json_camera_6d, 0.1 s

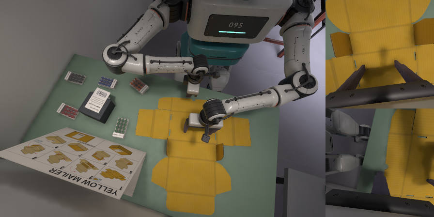R 137 -73 821, 0 34 94, -16 93 -34, 0. L 169 109 754, 0 40 92, -100 -9 3, 109. Base. Camera 1501, 0 -34 -94
{"right": {"position": [0.137, -0.073, 0.821], "rotation": [0.987, 0.151, -0.054, -0.160, 0.928, -0.337], "gripper": 0.000}, "left": {"position": [0.169, 0.109, 0.754], "rotation": [-0.093, 0.911, -0.401, -0.996, -0.086, 0.034], "gripper": 0.109}, "base": [0.000, 0.000, 0.000]}

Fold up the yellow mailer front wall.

{"right": {"position": [0.135, -0.066, 0.821], "rotation": [0.987, 0.150, -0.055, -0.160, 0.929, -0.335], "gripper": 0.000}, "left": {"position": [0.170, 0.115, 0.768], "rotation": [-0.093, 0.910, -0.405, -0.996, -0.086, 0.035], "gripper": 0.110}, "base": [0.000, 0.000, 0.000]}
